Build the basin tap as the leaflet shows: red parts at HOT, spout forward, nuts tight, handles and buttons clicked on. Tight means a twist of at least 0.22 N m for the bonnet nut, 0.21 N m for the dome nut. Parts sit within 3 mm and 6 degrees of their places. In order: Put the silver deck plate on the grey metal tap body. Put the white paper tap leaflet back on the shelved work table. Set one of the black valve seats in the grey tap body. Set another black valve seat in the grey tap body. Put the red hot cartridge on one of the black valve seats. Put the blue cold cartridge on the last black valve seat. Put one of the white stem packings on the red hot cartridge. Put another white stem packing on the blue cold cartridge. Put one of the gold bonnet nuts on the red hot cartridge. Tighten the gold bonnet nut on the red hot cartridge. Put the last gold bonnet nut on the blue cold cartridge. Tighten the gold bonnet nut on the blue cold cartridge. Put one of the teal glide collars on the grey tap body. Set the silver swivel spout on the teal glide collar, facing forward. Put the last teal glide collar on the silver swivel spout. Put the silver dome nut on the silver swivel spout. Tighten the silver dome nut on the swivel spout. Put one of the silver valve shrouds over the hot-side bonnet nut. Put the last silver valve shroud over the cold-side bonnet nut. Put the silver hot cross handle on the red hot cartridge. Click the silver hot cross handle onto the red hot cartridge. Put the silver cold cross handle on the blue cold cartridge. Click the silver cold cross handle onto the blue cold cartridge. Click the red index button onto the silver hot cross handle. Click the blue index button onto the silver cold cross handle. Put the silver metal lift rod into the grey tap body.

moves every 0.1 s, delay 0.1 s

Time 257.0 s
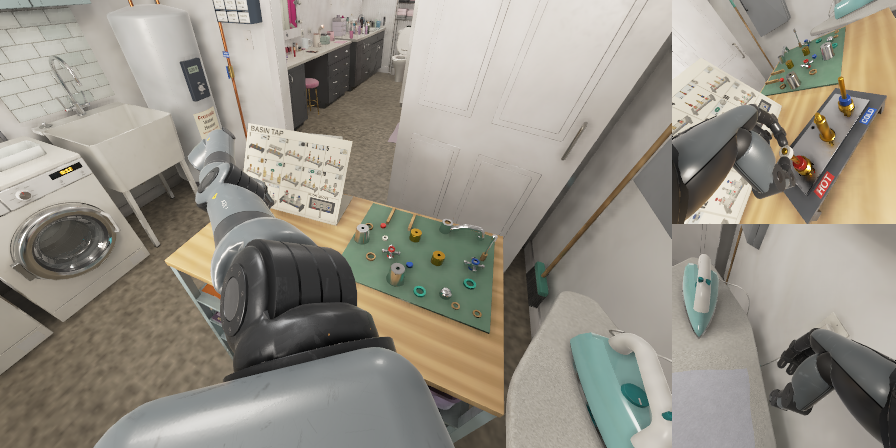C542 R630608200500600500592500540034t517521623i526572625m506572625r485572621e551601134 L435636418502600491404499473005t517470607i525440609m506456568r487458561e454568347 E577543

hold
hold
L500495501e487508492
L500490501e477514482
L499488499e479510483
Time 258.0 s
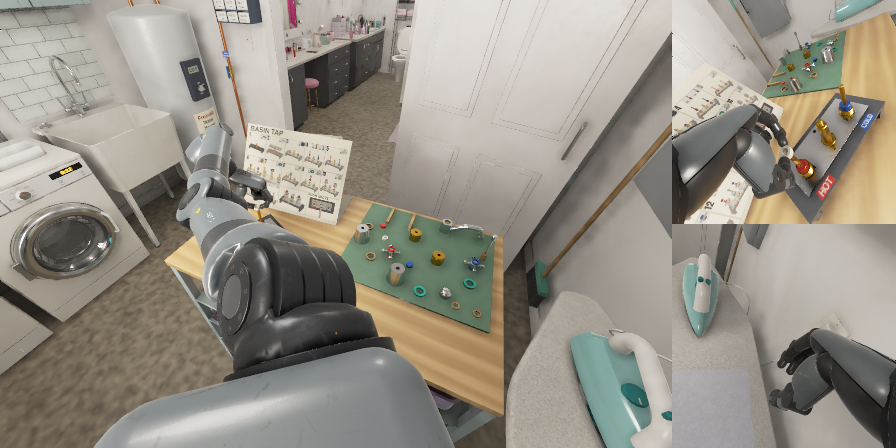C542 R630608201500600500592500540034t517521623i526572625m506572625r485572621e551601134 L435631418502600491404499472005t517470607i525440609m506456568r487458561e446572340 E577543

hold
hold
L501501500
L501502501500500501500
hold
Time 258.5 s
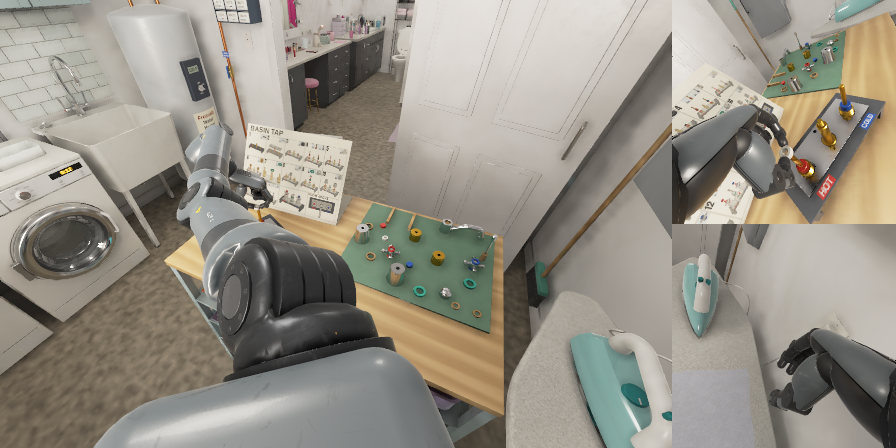C542 R630608201500600500592500540034t517521623i526572625m506572625r485572621e551601134 L435631418502600491404499472005t517470607i525440609m506456568r487458561e446572341 E577543

hold
hold
L499503499
L499507499
L500511500
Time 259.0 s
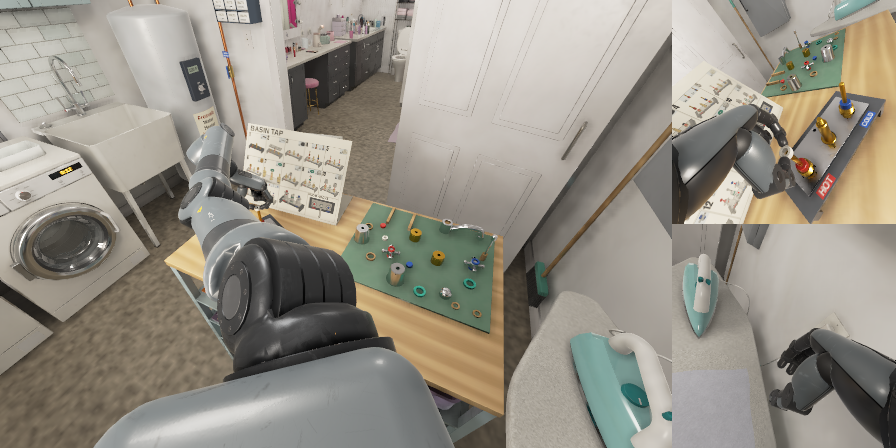C542 R630608200500600500592500540034t517521623i526572625m506572625r485572621e551601134 L435632418501600491404498472005t517470607i525440609m506456568r487458561e447572341 E577543

L501514500
L501512499e513494512
L500506499e509495507
hold
hold
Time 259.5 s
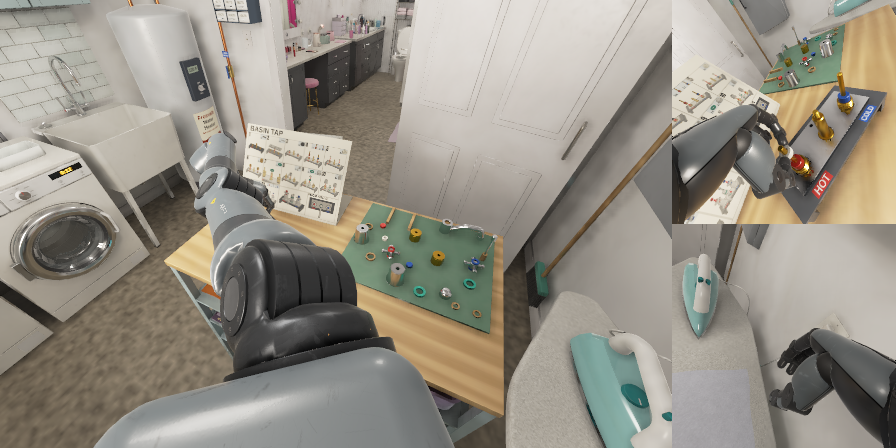C542 R630608200500600500592500540034t517521623i526572625m506572625r485572621e550601134 L435638418501600491404498472005t517470607i525440609m506456568r487458561e452570345 E577543

hold
hold
L500497501e494504495
L500493500
L499490499
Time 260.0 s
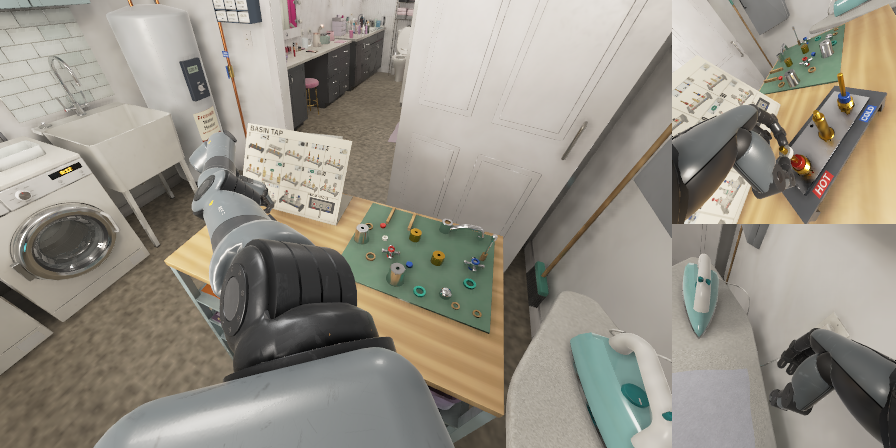C542 R630608200500600500592500540034t517521623i526572625m506572625r485572621e550601134 L435636418501600491404498472005t517470607i525440609m506456568r487458561e451570344 E577543

L499488499
L500489500
L500492500
L500495500
hold
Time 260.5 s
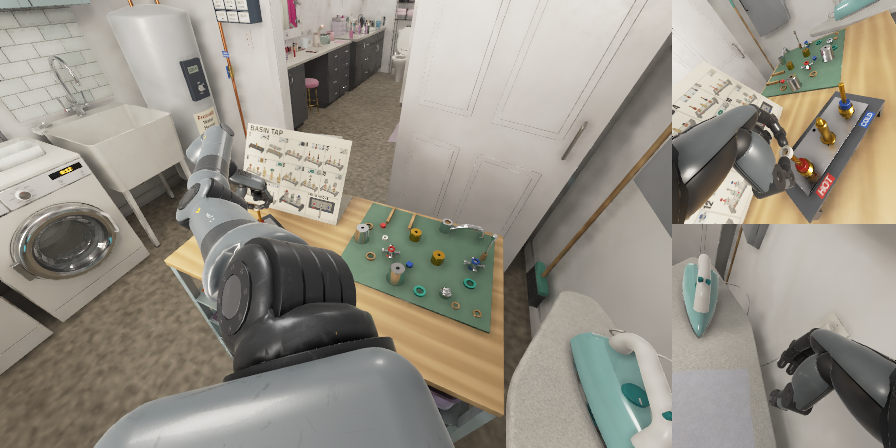C542 R630608200500600500592500540034t517521623i526572625m506572625r485572621e551601134 L435631418501600491404498472005t517470607i525440609m506456568r487458561e446572340 E577543

hold
hold
L501501500
L502502501500500499500
hold
hold
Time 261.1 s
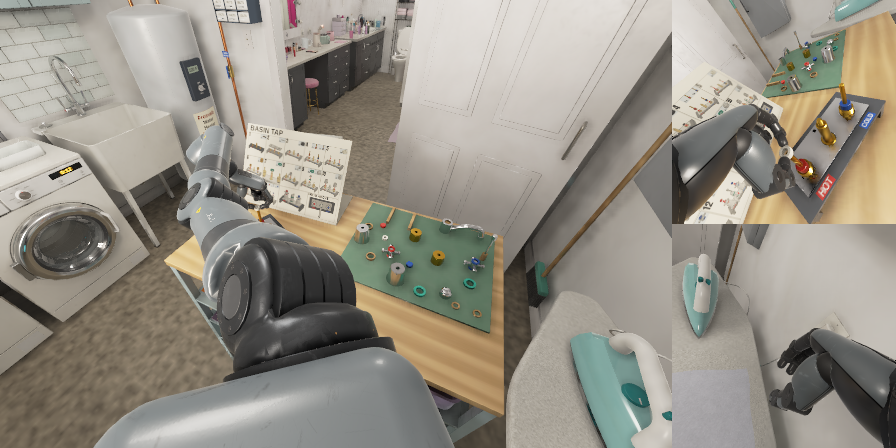C542 R630608200500600500592500540034t517521623i526572625m506572625r485572621e551601134 L435631418502600491404499472005t517470607i525440609m506456568r487458561e446572340 E577543

hold
hold
L499503500499500501500
L498506500
L500509500e515492514
L500509499e513493512
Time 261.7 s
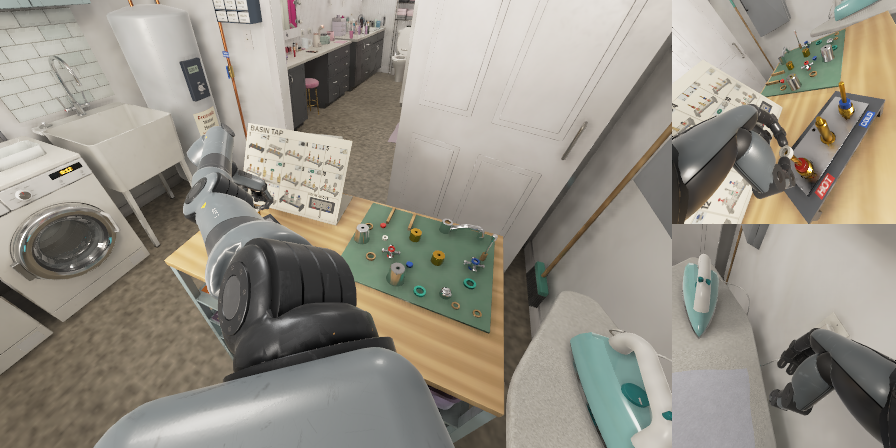C542 R630608200500600500592500540034t517521623i526572625m506572625r485572621e551601134 L435633418501599490404498473005t517470607i525440609m506456568r487458561e449570343 E577543

Le507496507
hold
hold
hold
L500497501e493505494
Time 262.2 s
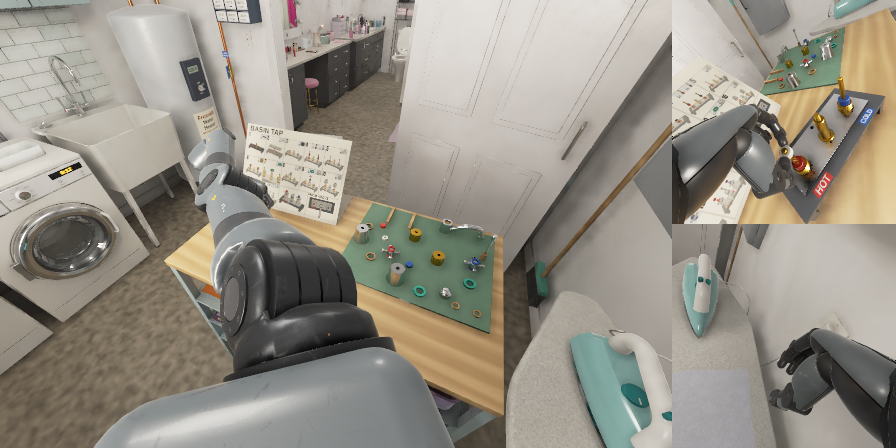C542 R630608200500600500592500540034t517521623i526572625m506572625r485572621e551601134 L435635418501599490404498473005t517470607i525440609m506456568r487458561e453568346 E577543

L499493501e487508488
L499490499e486506489
L499490499e490502492
L500494499e495501496
Le498501499
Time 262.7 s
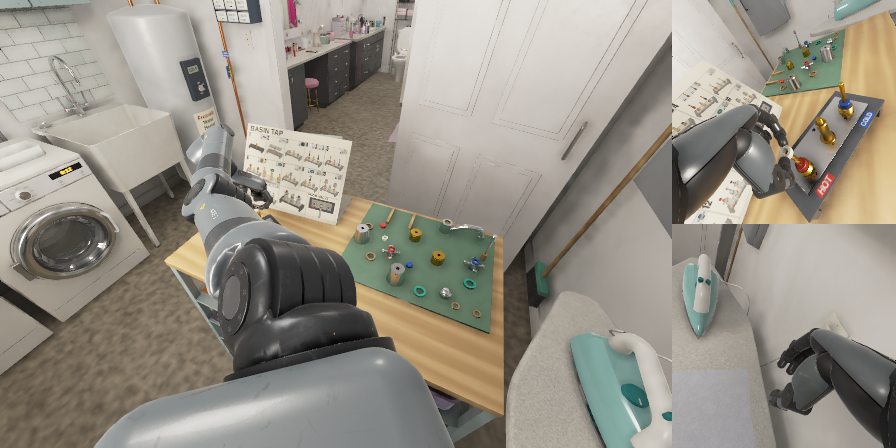C542 R630608200500600500592500540034t517521623i526572625m506572625r485572621e551601134 L435632418501599490404498472005t517470607i525440609m506456568r487458561e448571342 E577543

hold
hold
L499499500500497500500
L499498500500493500500
L499497500500487500500
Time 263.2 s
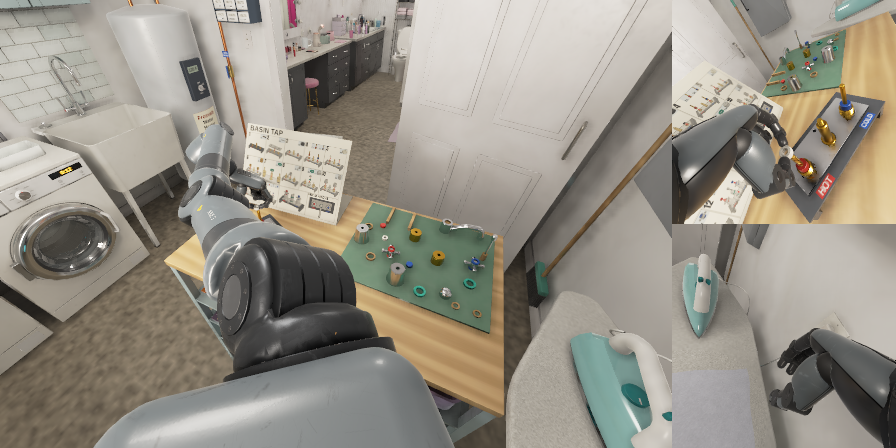C542 R630608200500600500592500540034t517521623i526572625m506572625r485572621e550601134 L435631418501599490404498472005t517470607i525440609m506456568r487458561e446572340 E577543

L499496500500481500500
L498495499501478500500
L499495499501479499500
L500500500501487499500t500497500i500503498
L500507500500495500500
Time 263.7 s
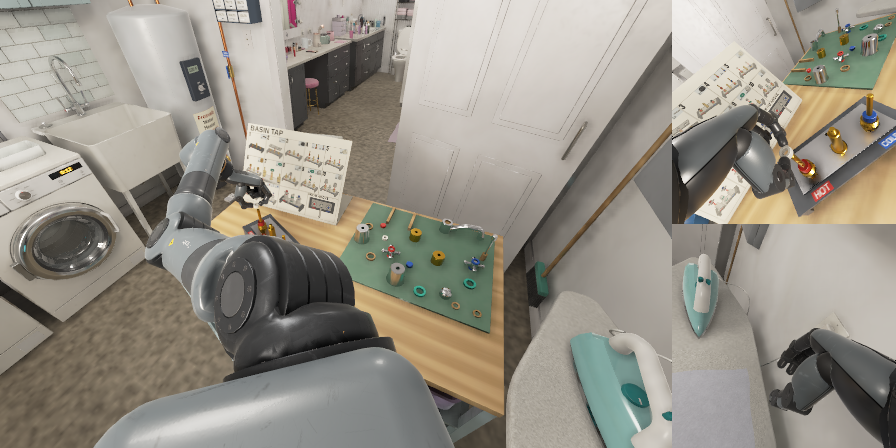C542 R630608200500600500592500540034t517521623i526572625m506572625r485572621e551601134 L435628418504600492419499441005t517470607i525440609m506456568r487458561e436580326 E577543

L501507501m500500499
hold
Lm500500501
Lm500500501
hold
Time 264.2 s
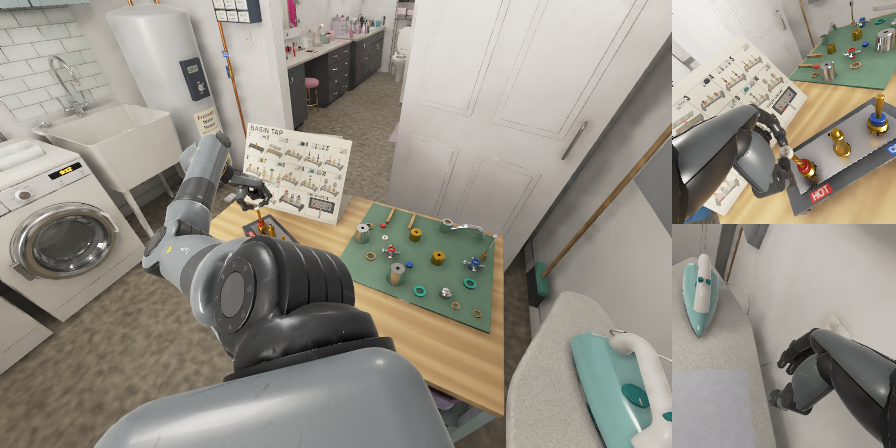C542 R630608200500600500592500540034t517521623i526572625m506572625r485572621e551601134 L435630418505600493422499438005t517470608i525441608m506456568r487458561e436582324 E577543

hold
L500502500500500502500
L500505500499500505500
L500507499
L501508499
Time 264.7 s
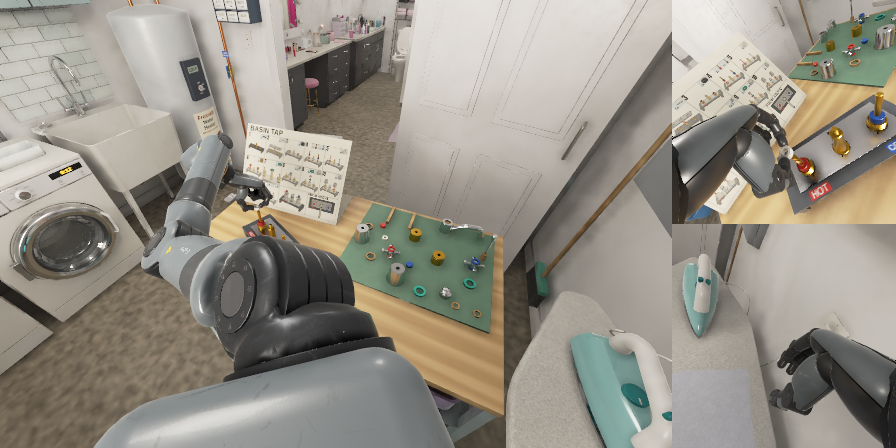C542 R630608200500600500592500540034t517521623i526572625m506572625r485572621e551601134 L434631418502600492422496438005t517470608i525441608m506456569r487458561e436582324 E577543

L500513499
L500517500
L500521500
L501521500
L500516500
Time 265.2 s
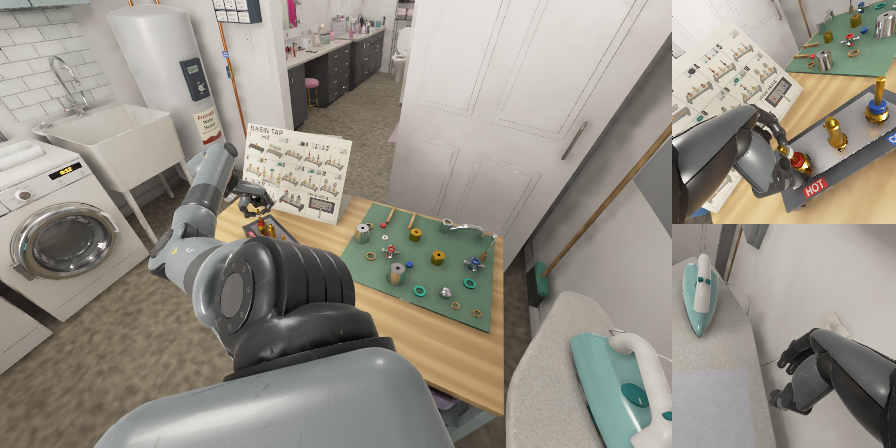C542 R630608200500600500592500540034t517521623i526572625m506572625r485572621e551601134 L434639418501600492422495438005t517470608i525441608m506456569r487458561e438584325 E577543

L500510500
hold
L500501499500500501500
hold
L500500500
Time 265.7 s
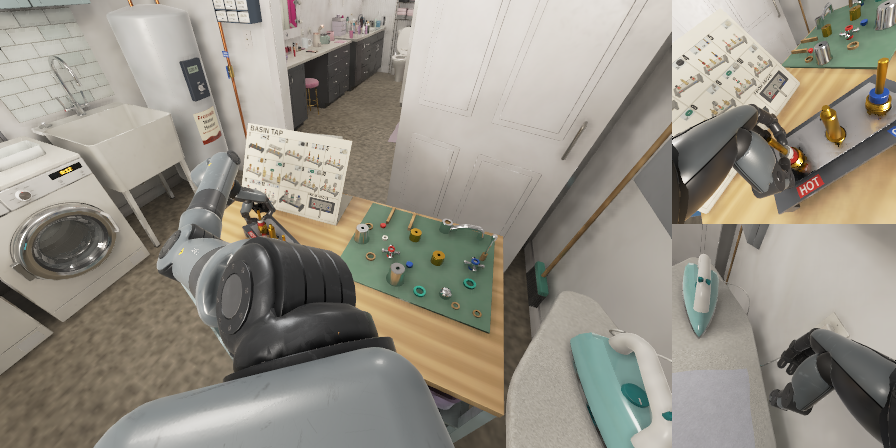C542 R630608200500600500592500540034t517521623i526572625m506572625r485572621e551601134 L434644418500600492422495438005t517470608i525441608m506456569r487458561e439585326 E577543

Lt501498499i500502500
Lt500499500i500501500
Lt500501500i500499500
Lt500502500
Lt500502500i500498500
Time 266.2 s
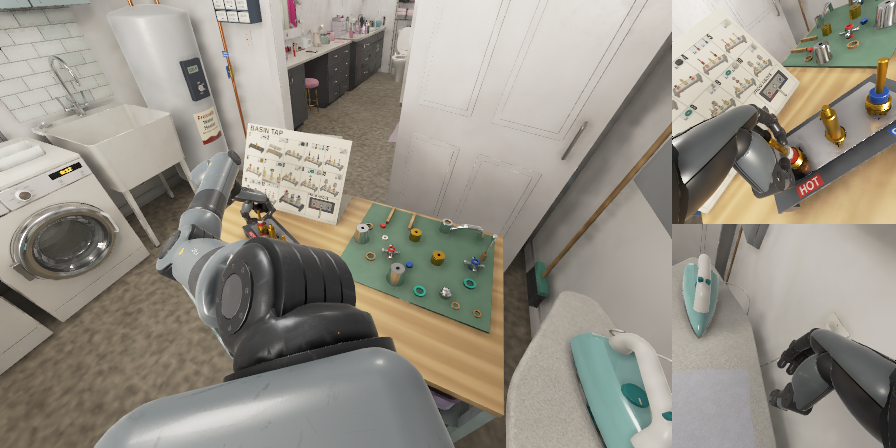C542 R630608200500600500592500540034t517521623i526572625m506572625r485572621e551601134 L434644418500600492422495438006t517471608i525440609m506456569r487458561e439585326 E577543

Lt500503500i500497500
Lt500505500i501493500m500500501r500500501
Lm500500503r500501503
Li500495500m500500505r500501504
Lr500501504
